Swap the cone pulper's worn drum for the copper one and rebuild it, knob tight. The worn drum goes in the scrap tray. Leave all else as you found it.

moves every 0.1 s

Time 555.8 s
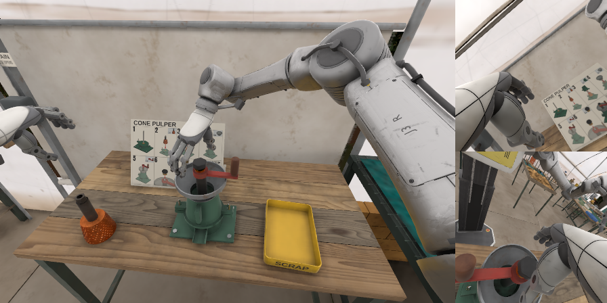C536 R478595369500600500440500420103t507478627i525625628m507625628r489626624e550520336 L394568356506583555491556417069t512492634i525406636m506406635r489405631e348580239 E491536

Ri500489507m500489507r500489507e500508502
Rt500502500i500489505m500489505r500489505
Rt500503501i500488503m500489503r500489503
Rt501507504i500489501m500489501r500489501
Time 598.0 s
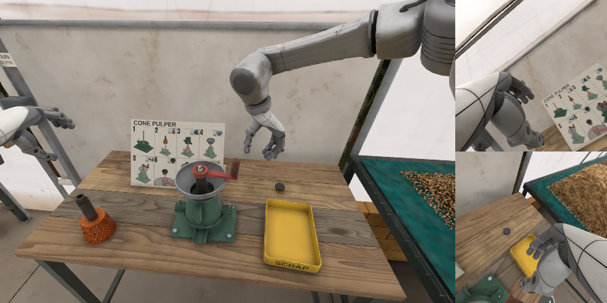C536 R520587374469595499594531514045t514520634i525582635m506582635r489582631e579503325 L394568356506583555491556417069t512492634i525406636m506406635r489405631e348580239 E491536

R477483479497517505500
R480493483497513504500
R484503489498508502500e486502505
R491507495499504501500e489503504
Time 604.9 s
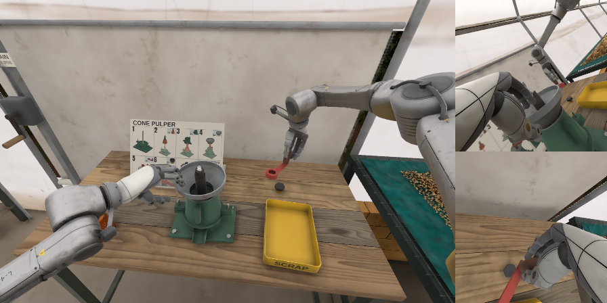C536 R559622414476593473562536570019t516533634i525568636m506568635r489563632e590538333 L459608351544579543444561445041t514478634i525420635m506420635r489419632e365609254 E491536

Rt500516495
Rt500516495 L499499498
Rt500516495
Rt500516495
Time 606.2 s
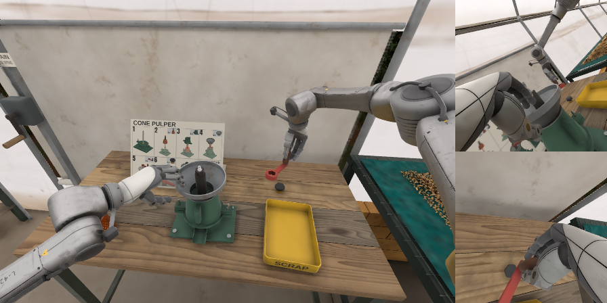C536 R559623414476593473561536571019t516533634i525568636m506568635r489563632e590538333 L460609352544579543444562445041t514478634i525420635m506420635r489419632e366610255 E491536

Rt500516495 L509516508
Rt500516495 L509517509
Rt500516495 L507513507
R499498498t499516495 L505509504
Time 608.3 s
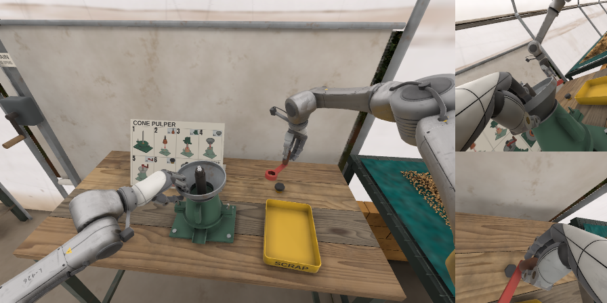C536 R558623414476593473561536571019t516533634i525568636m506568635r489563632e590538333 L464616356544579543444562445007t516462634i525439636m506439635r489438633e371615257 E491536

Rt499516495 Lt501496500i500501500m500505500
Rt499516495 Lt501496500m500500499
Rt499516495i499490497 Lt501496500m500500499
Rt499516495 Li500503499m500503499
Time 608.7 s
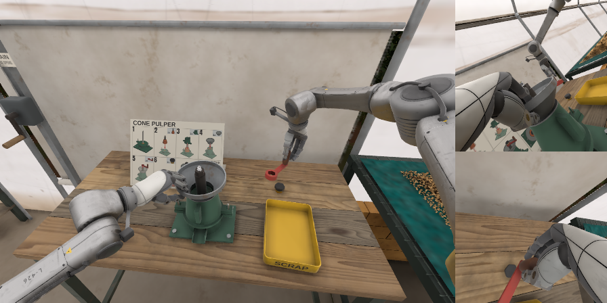C536 R558623414476593473561536571019t516533634i525568636m506568635r489563632e590538333 L464616356544579543444562445001t517457634i525439636m506440636r489437632e371615257 E491536

Rt499515495 Lt501490496i499510497m500507498r500502499
Rt499515495 Lt503475487i497519492m499512495r500505498
Rt499515495 Lt505462477i495526487m499515492r500507497
Rt499515495m500495498 L499496498t505462477
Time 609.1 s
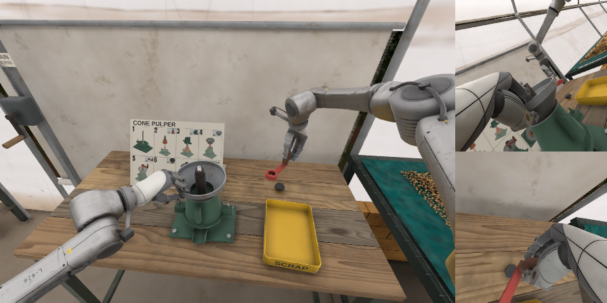C536 R558623414476593473561536571019t516533634i525568636m506568635r489563632e590538333 L464616356544579543444562445000t518454633i526442636m506442636r489438631e371615257 E491536

Rt499515495 L499490498t505462477m499514492r500505498
Rt498515495 L499480498t505462478
Rt498515495 L499469499t505462478
Rt498515495 L499460498t505462477i496525487
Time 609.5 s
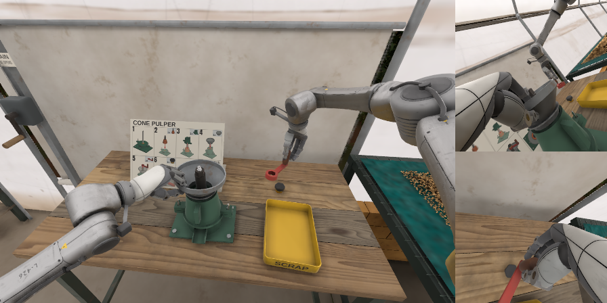C536 R558623414476593473561536571019t516533634i525568636m506568635r489563632e590538333 L464610356544579543444561444000t518454633i523442635m506443635r489440630e370612259 E491536

Rt498516495 L500455497t505462477m500513493r500503499
Rt498516495 L500453498t505462477
Rt498515495 L500454499t505462478i495524488
Rt498515495 L498454499t505462477
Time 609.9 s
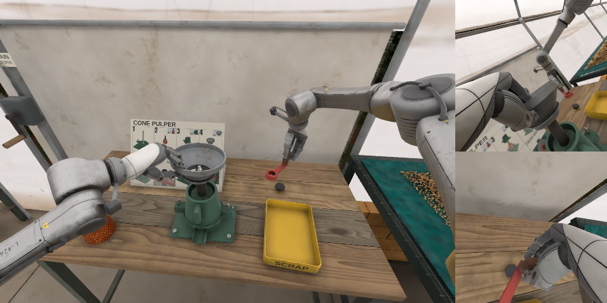C536 R558623414476593473561536571019t516533634i525568636m506568635r489563632e590538333 L464592356543579543444561444000t518454633i525442635m508443635r489439631e367602267 E491536

Rt498515495 L495456499501499499500t505462477
Rt498515495 L485466502502496499500t505462477
Rt498515495 L469483507502492499500t505462478
Rt498515495 L457501512502489499500t505462478
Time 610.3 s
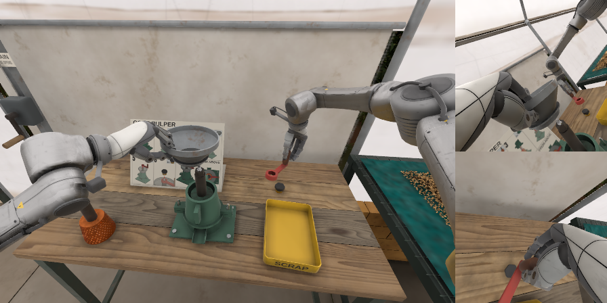C536 R558623414476593473561536571019t516533634i525568636m506568635r489563632e590538333 L458579358541579546447562442000t518455633i525443635m508443635r489439631e363594268 E491536

Rt498515495 L452514513502488499500t505462477
Rt498515495 L452520513502487499500t505462477
Rt498515495 L451521513502487499500t505462477i495523488
Rt498515495 L453521513502487500500t505462478
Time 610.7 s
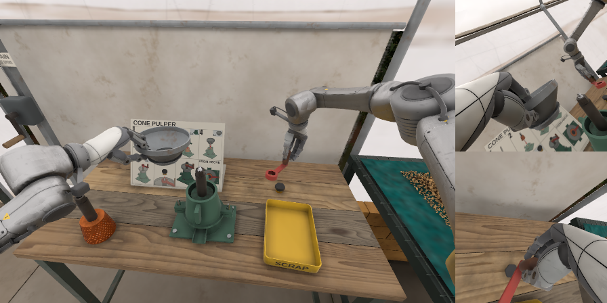C536 R558623414476593473561536571019t516533634i525568636m506568635r489563632e591538333 L438586364533577554459563435000t518455633i525443635m508443635r489439631e360599257 E491536

R501498498t498515495 L453522512502487500500t505462478
Rt498515495 L453522511502487500500t505462477
Rt498515495 L451522509502486500500t505462477
Rt498515495 L451522507503486500500t505462477
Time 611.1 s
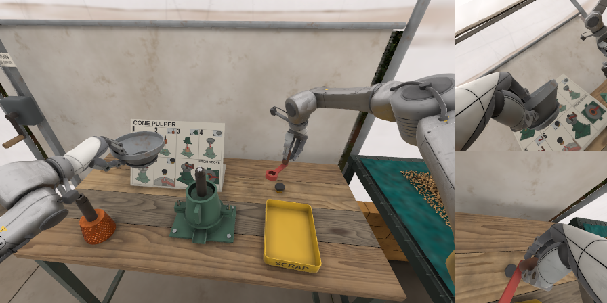C536 R558623414476593473561536571019t516533634i525568636m506568635r489563632e591538333 L417595370523577560471564429000t518455633i524443635m508443635r489439631e361605248 E491536

Rt498515495 L452522505503487500500t505462477
Rt498515495 L452523502502487500500t505462478
Rt498515495 L452523500502486499500t505462477
Rt498515495 L452524497502486499500t505462477
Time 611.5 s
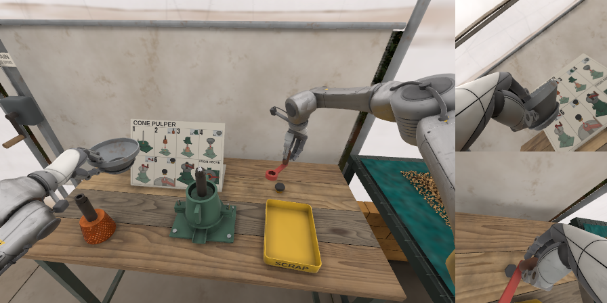C536 R558623414476593473561536571019t516533634i525568636m506568635r489563632e591538333 L396605372512575565485566426000t518455633i524443635m508443635r489439631e364613240 E491536

Rt498515495 L452524495502487500500t505462477
Rt498515495 L453524493502487500500t505462477
Rt498515495 L454524491503487500500t505462477m498513492
Rt498515495 L455526490503487500500t505462477
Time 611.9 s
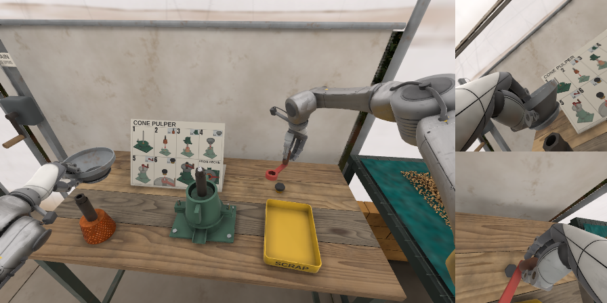C536 R558623414476593473561536571019t516533634i525568636m506568635r489563632e591538333 L376616370500574568499568426000t518455633i524443635m509444635r489439631e370621233 E491536

Rt498515495 L457529490502486500500t505462477m497514492
Rt498515495 L461534491502486500500t505462478
Rt498515495 L465539492502487500500t505462477
Rt498515495 L472542494502488501500t505461477m502512494
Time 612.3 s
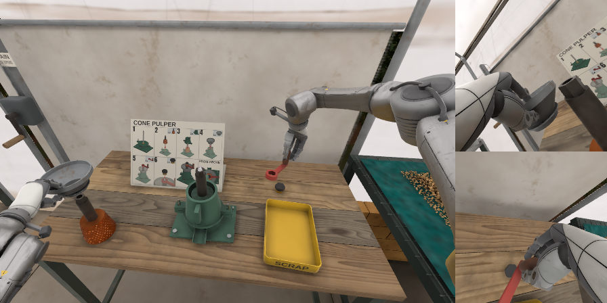C536 R558623414476593473561536571019t516533634i525568636m506568635r489563632e591538333 L358630367488572568513569429000t518455633i524443635m502444635r488441630e380631230 E491536

Rt498515495 L480545495502489501500t505462477m503511494r500501500
Rt498515495 L489542496502491500500t505461477
Rt498515495 L497533498501494500500t504461477
Rt498515495 L501519499501496500500t504461477m501512493r500503499
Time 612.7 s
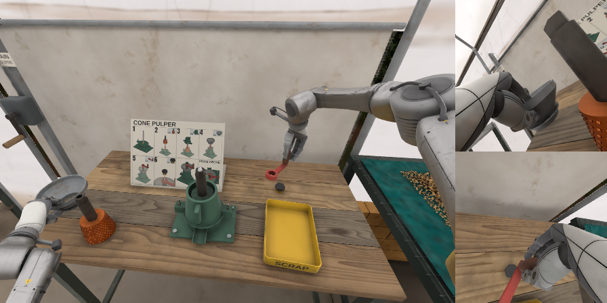C536 R558623414476593473561536571019t516533634i525568636m506568635r489563632e591538333 L351647365480572567522570432000t518455633i524443635m505444635r488440631e395640232 E491536

Rt498515495 L502507499t504461477
Rt498515495 Lt504462477
Rt498515495 L501498499501500501500t504462478
Rt498515495 Lt504462477
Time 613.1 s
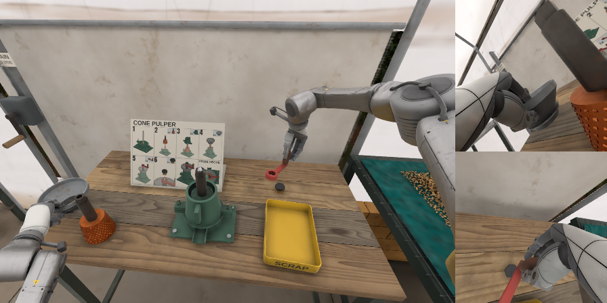C536 R558623414476593473561536571019t516533634i525568636m506568635r489563632e590538333 L351649365478571566523570432000t518455633i524443635m506444635r488440631e398642234 E491536

Rt498515495 Lt504461477
Rt498515495 L501502499500500502500t504461477
Rt498515495 L503510500499500504500t504462477
Rt498515495 L504515501499500504500t504462477
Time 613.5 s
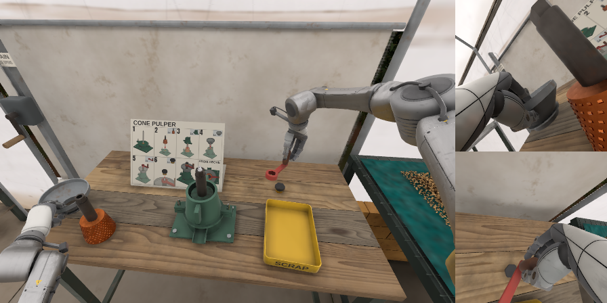C536 R558623414476593473561536571019t516533634i525568636m506568635r489563632e591538333 L351652365476572566521570431000t518455633i524443635m506444635r488440631e399642234 E491536

Rt498515495 L504514500t504462477
Rt498515495 L502509499500500501500t501479491i498512495m499506497r500502500
Rt498515495 L501503499t500500501i500501500m500501500r500501500
Rt498515495 Lt500501500i500499500m500499500r500499500
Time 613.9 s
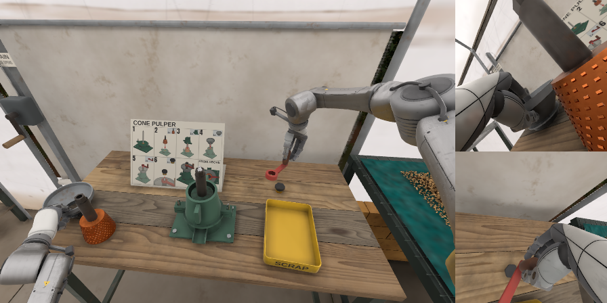C536 R558623414476593473561536571019t516533634i525568636m506568635r489563632e590538333 L352656366475572565519569431000t517456634i524442636m506443635r488440631e402643235 E491536

Rt498515495
Rt498515495 Lt500500499i500500499m500499499r500498500
Rt498515495 Li500499499
Rt498515495 Lt499504500i500495500m500495500r500495500
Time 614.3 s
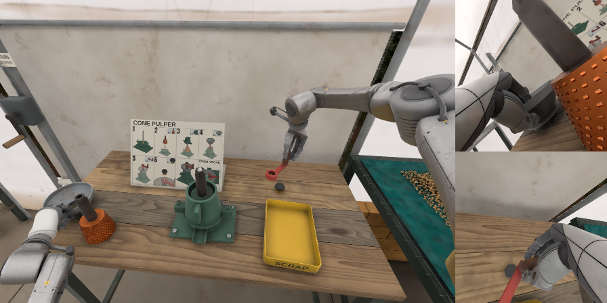C536 R558623414476593473561536571019t516533634i525568636m506568635r489563632e590538333 L352656366475572565520570431001t517458633i525440635m506441635r488438631e402643235 E491536

Rt498515495 Lt498509500i500491500m500489500r500492500
Rt498515495 Lt498512500i500489500m500488500r500489500
Rt498515495 Lt498512500i500490500m500489500r500488500
Rt498515495 Lt498511500i500490500m500490500r500488500
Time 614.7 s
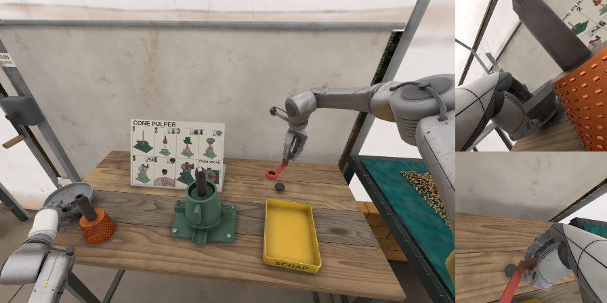C536 R558623414476593473561536571019t516533634i525568636m506568635r489563632e590538333 L352656366475572565520570431027t515471634i525427635m506428635r488425631e402643235 E491536

Rt498515495 Lt498509500i500492500m500491500r500491500
Rt498515496
Rt498515496 Lr500499500
Rt498515495 Lr500502500
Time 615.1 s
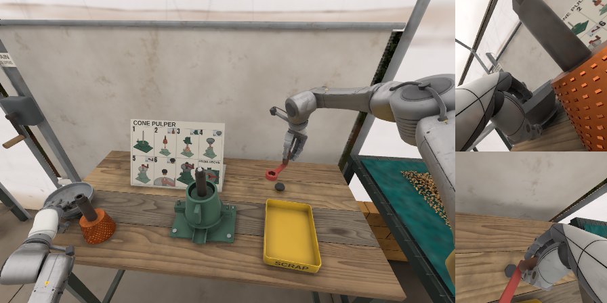C536 R558623414476593473561536571019t516533634i525568636m506568635r489563632e590538333 L352656366475572565520570431041t514478634i525421635m506420635r488418631e402643235 E491536

Rt498515495
Rt498515495 L502494494
Rt498515495 L505485486
Rt498515495 L507474479500501501500
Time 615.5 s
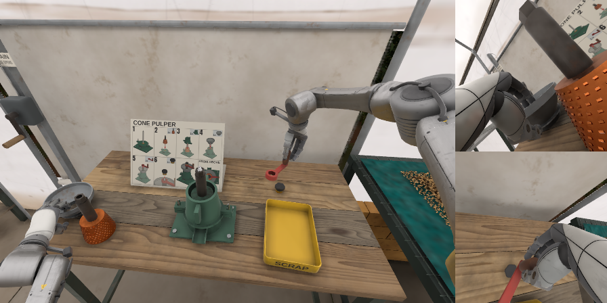C536 R558623414476593473561536571019t516533634i525568636m506568635r489563632e590538333 L354652362475572565519570431042t514478634i525421635m506420635r488420631e401644232 E491536

Rt498515495 L508466476500502502500
Rt498515495 L507457480499505504500t499504500i500495500m500496500r500495500
Rt498515495 L505450486499508506500t499508500i500492500m500492500r500492500
Rt498515495 L508448492499511509500t498510500i500489500m500490500r500489500
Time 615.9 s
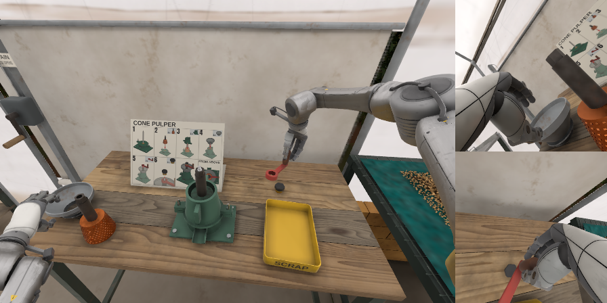C536 R558623414476593473561536571019t516533634i525568636m506568635r489563632e590538333 L356634356475571566509570429053t513483634i525415635m506414635r488414631e390639222 E491536

Rt498515495 L518452495498513511500t498511500i500489500m500489500r500489500
Rt498515495 L531459496498515512500t498511500i500489500m500489500r500489500
Rt498515495 L543467496498515513500t498511500i500489500m500489500r500489500
Rt498515495 L551475495498515513500t498511500i500489500m500489500r500489500
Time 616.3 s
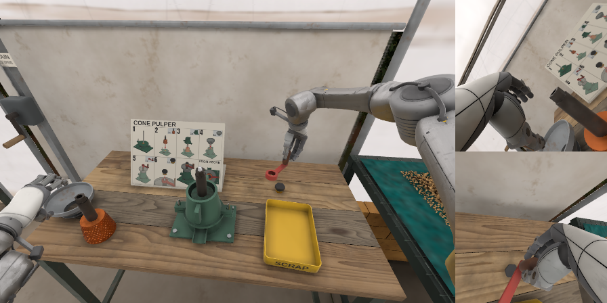C536 R558623414476593473561536571019t516533634i525568636m506568635r489563632e590538333 L368620355476569569485567428077t511495634i525402635m507402635r488401631e374626218 E491536

Rt498515495 L555481495498515512500t498511500i500489500m500489500r500489500
Rt498515496 L556485496498515512500t498511499i500491500m500489500r500490500
Rt498515496 L556487496498514512500t499510498i500490498m500489499r500490498
Rt498515495 L556489496498514512500t499510496i500491496m500490497r500490496
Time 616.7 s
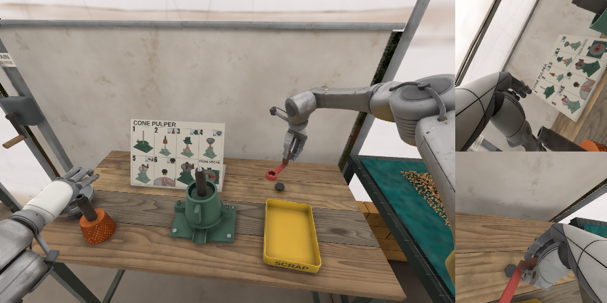C536 R558623414476593473561536571019t516533634i525568636m506568635r489563632e590538333 L393613353477566571457559432104t509511632i525387634m507386634r488386630e367619220 E491536

Rt498515495 L557490495498514511500t499511494i500490494m500490494r500489494
Rt498515495 L558491495498514511500t499510495i500490494m500491494r500490495
Rt497515495 L557491495498514511500i500493496
Rt497515495 L557491496498514511500
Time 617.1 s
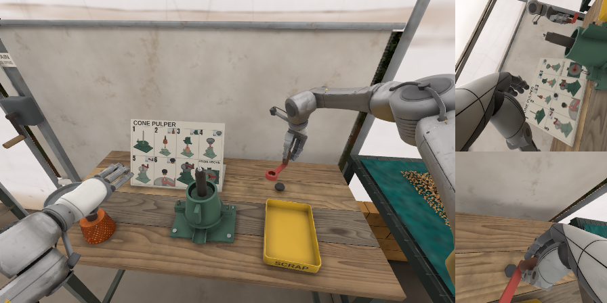C536 R558623414476593473561536571019t516533634i525568636m506568635r489563632e590538333 L417610351480565573435548440104t507522627i525376628m507376628r488375625e363614229 E491536

Rt497515495 L557492496498514511500
Rt497515495 L558492496498514511500
Rt497515495 L558491496498514511500
Rt497515495 L558491496498514511500
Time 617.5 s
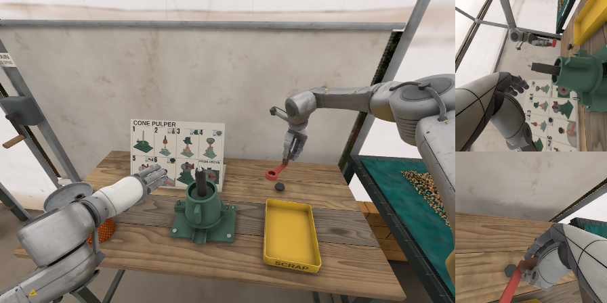C536 R558623414476593473561536571019t516533634i525568636m506568635r489563632e590538333 L440607350483564575418534453104t507522627i525375628m507375628r488375625e363610246 E491536

Rt497515495 L558492495497514511500
Rt497515495 L558492495497514511500
Rt497515495 L557494495498514511500
Rt497515495 L557497495498514511500
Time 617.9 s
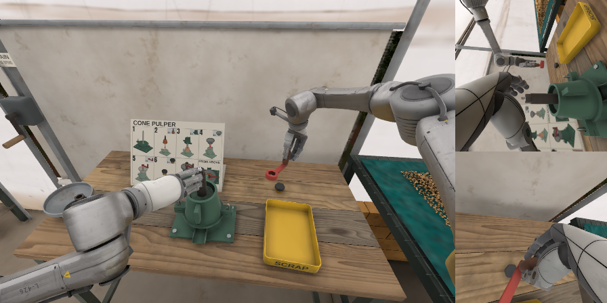C536 R558623414476593473561536571019t516533634i525568636m506568635r489563632e590538333 L464605348487564576407518469104t507522627i525375628m507375628r488375625e371606269 E491536

Rt497515495 L555502495498515512500
Rt497515495 L543515499497514512500
Rt497515495 L523531506498512510500
Rt497515496 L506536511498508506500
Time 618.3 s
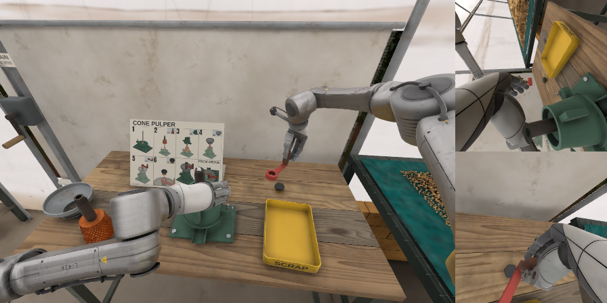C536 R558624414476593473561536571019t516533634i525568636m506568635r489563632e590538333 L479611349489564576401502484104t507522627i525375628m507375628r488374625e380603283 E491536

Rt497515496 L497530514499504502500
Rt497515495 L496518512500502500500
Rt497515495 L498507506
Rt497515495
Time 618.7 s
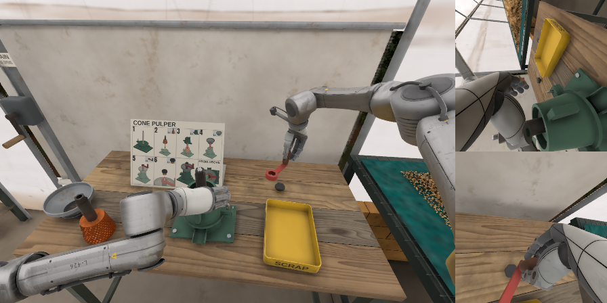C536 R558623414476593473561536571019t516533634i525568636m506568635r489563632e590538333 L479620354491564576401500489104t507522627i525375628m507375628r488374625e380604282 E491536

Rt497515495
Rt497515495
Rt497515495
Rt497515495
Rt497515495
Rt497515495i498489497 L498499498
